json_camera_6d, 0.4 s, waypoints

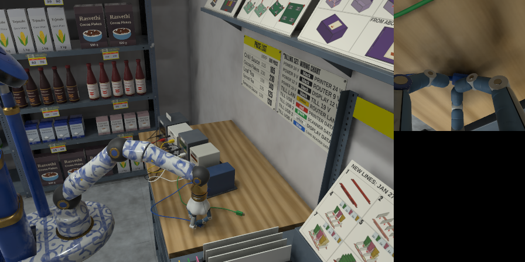R 3 385 1274, -3 87 48, 58 41 -70, 9, tips 0 -25 132, 6 -2 129, -6 -1 129. Base. Camera 1790, -2 -89 -46
{"arm": {"position": [0.003, 0.385, 1.274], "rotation": [0.813, -0.258, 0.522, 0.581, 0.411, -0.703], "gripper": 0.009, "thumb": [0.000, -0.025, 0.132], "index": [0.006, -0.002, 0.129], "middle": [-0.006, -0.001, 0.129]}, "base": [0.000, 0.000, 0.000]}

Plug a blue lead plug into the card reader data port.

{"arm": {"position": [0.001, 0.382, 1.274], "rotation": [0.813, -0.258, 0.522, 0.581, 0.411, -0.703], "gripper": 0.024, "thumb": [0.000, -0.022, 0.133], "index": [0.020, 0.008, 0.132], "middle": [-0.021, 0.007, 0.132]}, "base": [0.000, 0.000, 0.000]}
